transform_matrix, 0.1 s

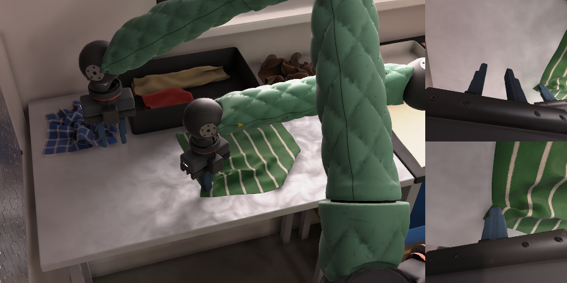R 545 453 15, 2 -2 -100, 58 -81 3, 0. L 597 662 133, 0 0 -100, 20 -98 0, 33. Camera -356 519 943, 75 -7 -66, -9 -100 0
right matrix: 0.812 0.583 0.020 0.545 0.583 -0.812 -0.021 0.453 0.004 0.028 -1.000 0.015; gripper: 0.000
left matrix: 0.979 0.202 -0.004 0.597 0.202 -0.979 -0.005 0.662 -0.005 0.004 -1.000 0.133; gripper: 0.033

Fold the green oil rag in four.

right matrix: 0.812 0.583 0.014 0.526 0.583 -0.812 -0.023 0.450 -0.002 0.027 -1.000 0.013; gripper: 0.003
left matrix: 0.980 0.201 -0.004 0.597 0.201 -0.980 -0.005 0.662 -0.005 0.004 -1.000 0.132
